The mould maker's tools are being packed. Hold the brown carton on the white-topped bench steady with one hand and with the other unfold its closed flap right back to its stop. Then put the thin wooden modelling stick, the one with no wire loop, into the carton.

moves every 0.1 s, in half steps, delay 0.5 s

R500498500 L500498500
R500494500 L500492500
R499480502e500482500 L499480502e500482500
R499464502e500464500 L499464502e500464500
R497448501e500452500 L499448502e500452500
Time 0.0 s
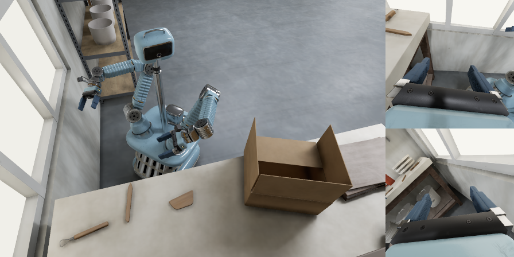C549 R347715470489529405410537522094e424708561 L456709398410539481482507598094e520704487

R500444500e499452497 L500442500e499452497
R500444500e499454497 L498442499e499454497
R500450500e500454500 L498450499e498454499
R497452501e500454500 L499452502e500454500
R497458501e499454502 L499456502e501456503
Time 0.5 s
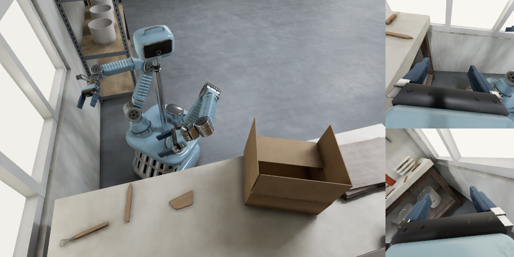C549 R347709470489529405410537522094e424703561 L456703398410539481482507598094e520698487

R499468502e500458504 L499466502e503458504
R500484500e501474503
hold
hold
hold
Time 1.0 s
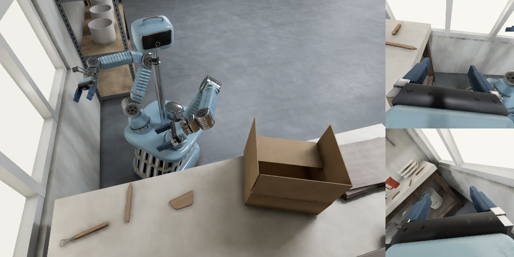C549 R347697470489529405410537522094e424691561 L456691398410539481482507598094e520687486

hold
R503498499500498500500 L504496502500500500495
R527496486495490502500 L528498507499498506500
R556494471490480502500 L558498512497496512490
R584490458486470502500 L585498521494494517500
R597490451485464504500 L601496526494490522492
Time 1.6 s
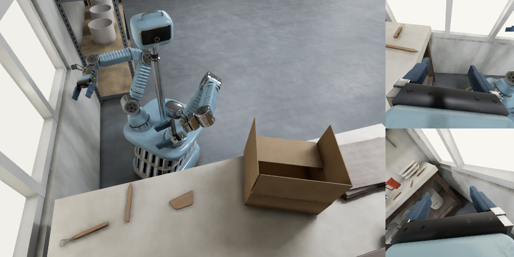C549 R347695470489529405410537522094e424688561 L456689398410539481482507598094e520684487

R605490448485460504500 L609498527494486522500
R606492449485460504500 L611498528494482522491
R606492451483460503500 L609498527493478519500
R607492451484460501500e440486509 L611498528494476517492
R607492451486460502500e436478494 L612498525495474515500
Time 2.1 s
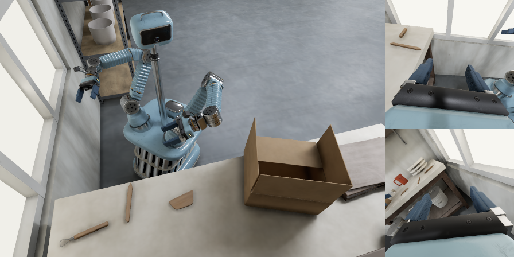C549 R359694463503522403407537506094e421690567 L469689401408531477478508597073e524688494

R606492451488460503500e432470481 L611498522495474515491
R608492450488460503500e424466468 L612498520493470514500
R606492451488460503500e423462457 L610498519494470513492
R607492451488462503500e421460442 L614498517495468511500
R605492452488462501500e421460429 L616498513495468511491e507524523
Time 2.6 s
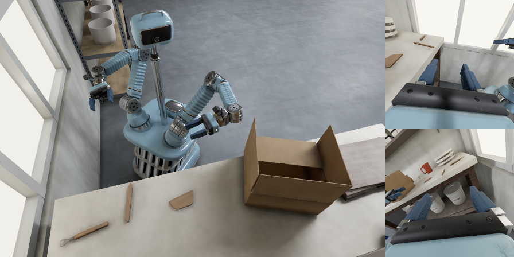C549 R382693452531512406409533474094e411689572 L494689408409514462462508592055e528696506

R605492452488464501500 L616498509495466511500e507522517
R606492451490466502500 L617500505496466509491e508520511
R606492451490468502500 L617498500497466507500
R606492451490468502500 L620498500495466506492
R604492450492472503500 L618498494495466506500
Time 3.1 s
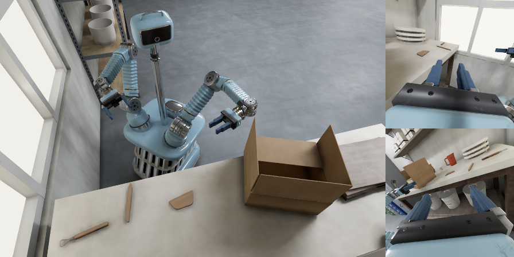C549 R412692438562504422424525440094e390679560 L525690413422500438438506578031e529704516

R604492450491474505500 L619500492495464506494
R604492450491478505500 L620498486496466505500
R605494448492480503500 L620498484496466503495
R605494446494484504500 L619498477496466503500
R602494444494486504500 L618498476496466503500
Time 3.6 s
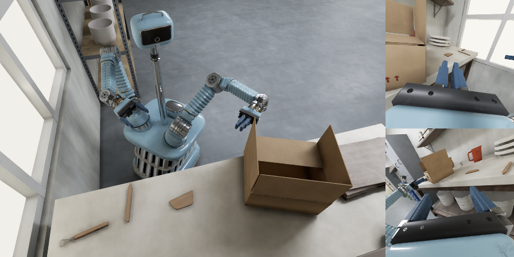C549 R438691426582500442443518420094e368674532 L555690414443492418418503557012e532708516

R602494444493490506500 L619498473496468503500
R603494443493494506500 L619498468497468501500
R602494444493500506500 L617496463497468501500
R603494443493504506500 L615494459497468501500
R601494442495510506500 L613496454496470500500
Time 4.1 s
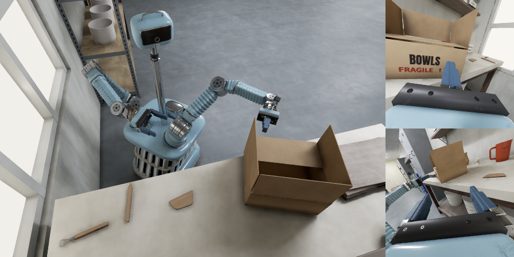C549 R465690414591501458458511410094e360681495 L585691410468487406405501532000e539710510

R596494442495512506500 L607494451496470500500
R578492453494514504500 L588492449496472500500
R553494463495512502500 L562490454496476500500
R526494479497508501500 L532490471497486501500
hold
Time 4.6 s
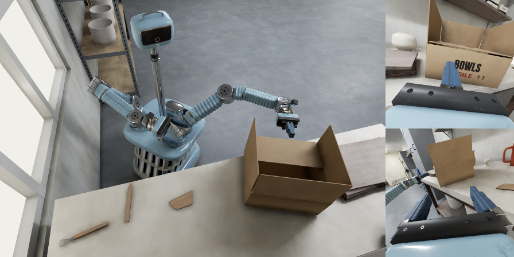C549 R491689400592504460460504408094e379686475 L614692402494485401400501506000e549715495

hold
hold
hold
hold
L497494501
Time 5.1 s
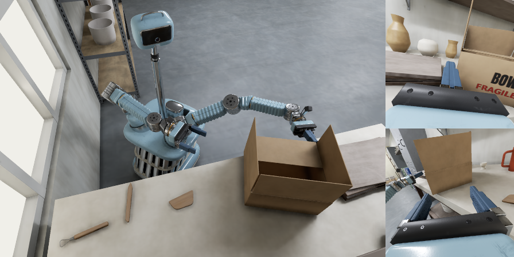C549 R506689391588505453453500412094e394688472 L631692392511483402401500489000e554719483

R496496503 L496492503
R496494503 L496492503
hold
hold
hold
L500490478
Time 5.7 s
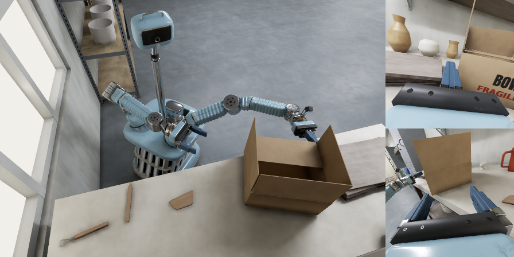C549 R506689391588505453453500412094e393688472 L631691392511483402401500488000e553718483

L499486455
L497484441
L495486449
L486488469498498499500
L476492491500496500500
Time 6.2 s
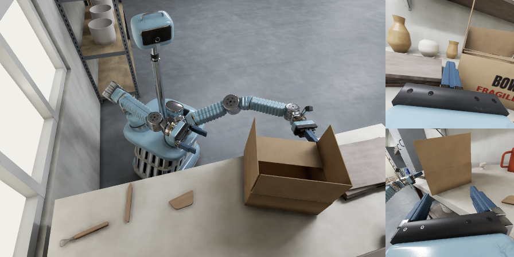C549 R505688391588505453453500412094e394688472 L631691392511483402401500488000e554718482

L465496512503494499500
R498498504 L457498521506494501500
L450498527506494501500
L445498527508492502500
L442498528508492502500
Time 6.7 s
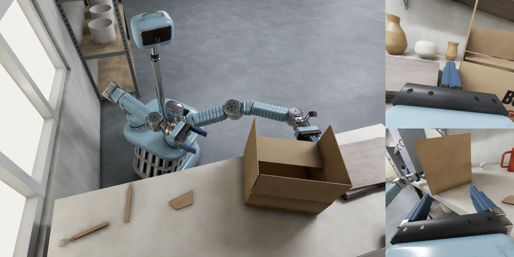C549 R505688391588505453453500412094e393688472 L630688381512482402401500488000e554717476

L442498528508492502500
L445498527506492501500
L444500524508492502500
L442498523508490502500
L443498522508490502500
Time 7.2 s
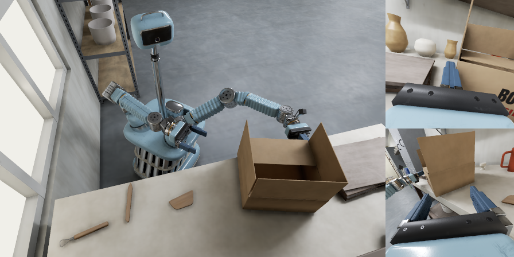C549 R505689391588505453453500412094e393688472 L619689386518488403402500481000e544708494

L444498520508492502500
L449500518506494501500
L454500513506494501500
L464498511504496502500
L477498507504498502500
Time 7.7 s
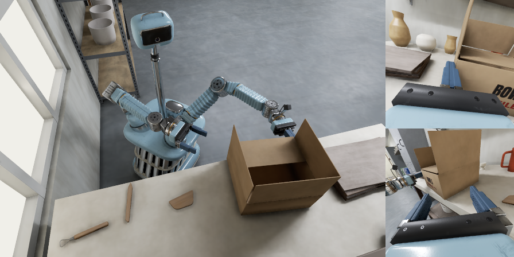C549 R505689391588505453453500412094e393688472 L605689392527494404404500473000e532700506

hold
L497496501
hold
hold
R503496499 L492496531
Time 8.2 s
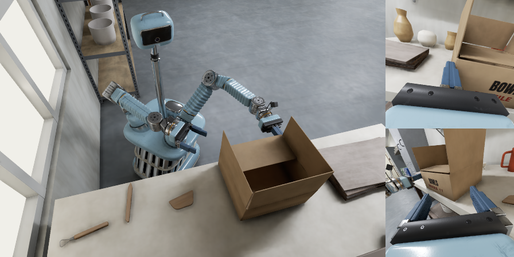C549 R505689391588505453453500412094e394688472 L594690395532499405405500468000e523696512

R511496496 L485496559500498500516
R515496496 L477492576496490503500
R518496495498502499500 L473490567496482505535
R521496492 L466484548491468509500
R524496491499502497500 L459478529490456513523
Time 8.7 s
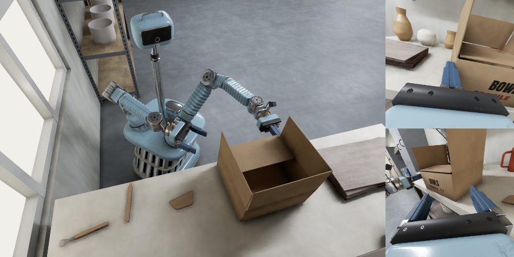C549 R506689391588505453453500412094e394688472 L593690397532500405405500468000e522696513

R525496490 L453474515489450515500
R523498489499502497500 L448470511490450515521
R523494489 L445466509494450517500
R524494491 L442466506501450521523
R524494491498502499500 L444468497509456527500e401428429
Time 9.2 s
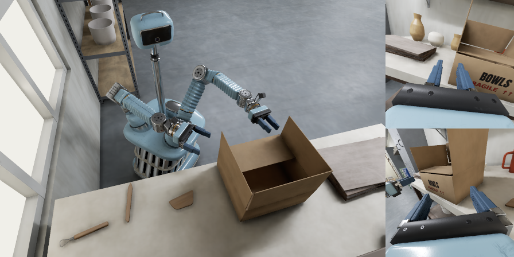C549 R511688389588504452452500412094e400689471 L586687411551498414414492449049e509697525

R524496491 L444470491517464530509e442450435
R524498491 L444472487525476536500
R524494491499502497500 L445474485529484541500
R523496493 L447476481532492544500
R520496494 L452478479534496545500
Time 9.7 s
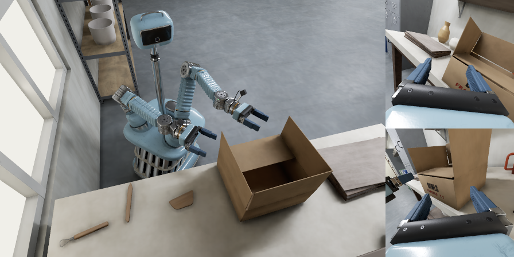C549 R517688386587503452452500412094e406691469 L574681412580505440442481421089e493687520

R518496495498502499500 L455478478534500545500
R515494496 L455478478534500545500
R511496496 L460478481526498539500
R508496497 L467482485519496529500
L483488494510496516500
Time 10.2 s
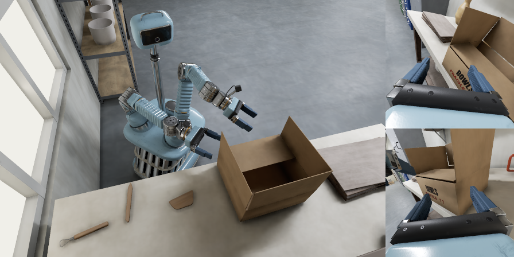C549 R523688383587502450450500413094e415695469 L560674408579547461463487408093e491677501

R501496503
L501494503499498502500
hold
hold
hold
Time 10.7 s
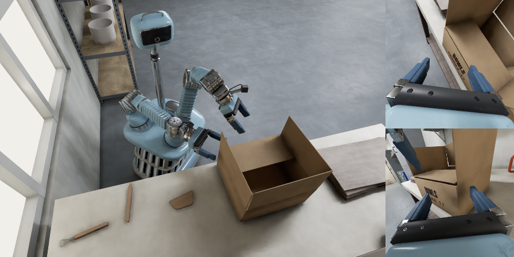C549 R526688382586501450450500414094e419697469 L551671403562574475466496406093e497673481

hold
hold
L500496504
L502498505
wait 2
L498496504
hold
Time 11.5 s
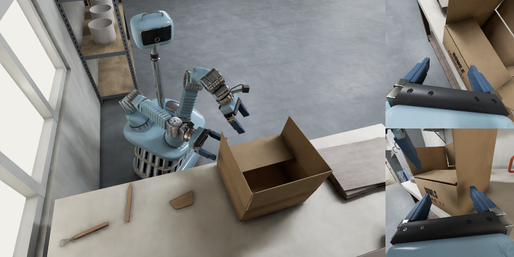C549 R526688382586501450450500414094e419697468 L551670403561575475466496406093e497673480

R504496500 L502498490
R516496490 L509500462
R527498484 L518504433501498498500
R531498482 L523508415
R526494488 L522508411
L522508411
L522506411499498497500
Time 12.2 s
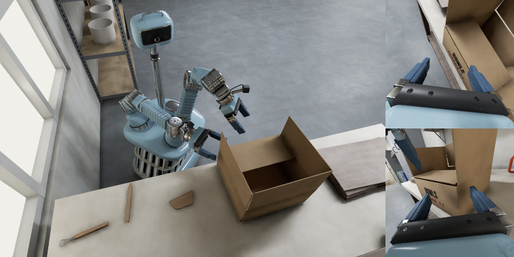C549 R527687381586501450450500414094e422699468 L552671400561575475467496406093e498673477

R498496504 L523506409
L523508414501500498500
L522508426505506498500
L517508446509512495500
L513510468514522493500
